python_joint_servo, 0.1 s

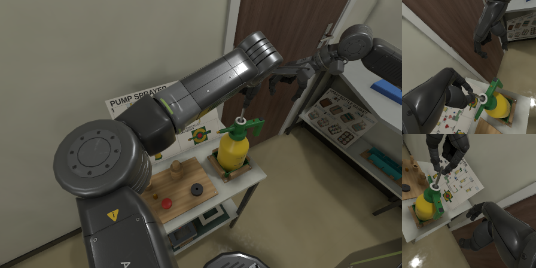R joints 87 70 -71 101 92 -69 0, 485 -329 299, 0 0 -100, 86 51 0, 55, tips 15 12 125, 24 82 126, 6 82 125, -10 40 66, -21 39 60. L joints 102 3 -84 82 74 -69 44, 482 -157 331, 2 -2 -100, -77 63 -3, 0, tips 15 -38 125, 16 -56 126, 6 -45 65, -11 -42 57, -22 -41 52. Torso joints 341. Base. Camera 165 182 703, 55 -33 -76, -48 -88 3
right.servo_j([1.523, 1.228, -1.234, 1.766, 1.607, -1.204, 0.002])
right.gripper.move(0.055)
right.move_thumb(0.015, 0.012, 0.125)
right.move_index(0.024, 0.082, 0.126)
right.move_middle(0.006, 0.082, 0.125)
right.move_ring(-0.010, 0.040, 0.066)
right.move_little(-0.021, 0.039, 0.060)
left.servo_j([1.772, 0.049, -1.458, 1.427, 1.292, -1.204, 0.771])
left.gripper.move(0.000)
left.move_thumb(0.015, -0.038, 0.125)
left.move_index(0.016, -0.056, 0.126)
left.move_middle(0.006, -0.045, 0.065)
left.move_ring(-0.011, -0.042, 0.057)
left.move_little(-0.022, -0.041, 0.052)
torso.move(0.341)
base.move(0.000, 0.000, 0.000)

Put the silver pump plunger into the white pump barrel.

right.move_ring(-0.010, 0.039, 0.066)
right.move_little(-0.022, 0.039, 0.060)
left.servo_j([1.725, 0.058, -1.487, 1.456, 1.240, -1.174, 0.801])
left.move_thumb(0.016, -0.047, 0.122)
left.move_index(0.018, -0.047, 0.124)
left.move_little(-0.021, -0.041, 0.052)
